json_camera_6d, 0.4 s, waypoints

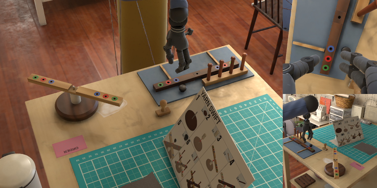R 153 -133 1798, 2 73 68, 56 56 -61, 45, tips 0 -34 176, 15 33 178, -15 33 178. Base. Camera 2163, -2 -73 -69
{"arm": {"position": [0.153, -0.133, 1.798], "rotation": [0.826, -0.395, 0.401, 0.563, 0.557, -0.611], "gripper": 0.045, "thumb": [0.000, -0.034, 0.176], "index": [0.015, 0.033, 0.178], "middle": [-0.015, 0.033, 0.178]}, "base": [0.000, 0.000, 0.000]}

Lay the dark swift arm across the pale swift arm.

{"arm": {"position": [0.212, -0.129, 1.832], "rotation": [0.917, -0.287, 0.277, 0.398, 0.618, -0.678], "gripper": 0.045, "thumb": [0.000, -0.034, 0.176], "index": [0.015, 0.033, 0.178], "middle": [-0.015, 0.033, 0.178]}, "base": [0.000, 0.000, 0.000]}
